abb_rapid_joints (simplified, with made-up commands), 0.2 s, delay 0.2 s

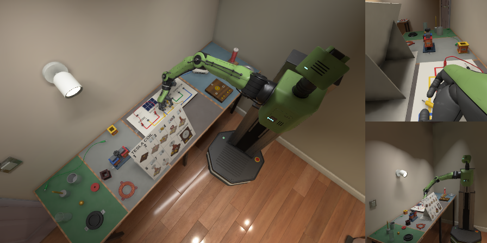R joints -49 73 51 55 112, 235 -594 85, 16 59 -79, 94 -34 -6, 13, tips 17 27 107, 17 67 108, 7 43 75, -10 40 66. Torso joints 722. Base. Camera 708 -132 1238, -36 -25 -90, -59 81 1
MoveAbsJ [-49.1,72.7,51.5,54.8,112.4], v10, fine, tool0;
g_MoveTo 13.4;
Set_thumb [17.0,26.9,106.8];
Set_index [17.3,67.3,107.9];
Set_middle [6.5,43.3,74.5];
Set_ring [-9.9,40.4,65.7];
Set_torso [722.0];
Set_base [0.0,0.0,0.0];

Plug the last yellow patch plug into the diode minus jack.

MoveAbsJ [-46.2,69.2,52.3,42.1,115.9], v300, fine, tool0;
g_MoveTo 13.5;
Set_thumb [17.7,26.2,107.6];
Set_index [17.3,67.3,107.8];
Set_middle [6.5,43.3,74.6];
Set_ring [-9.9,40.5,65.3];
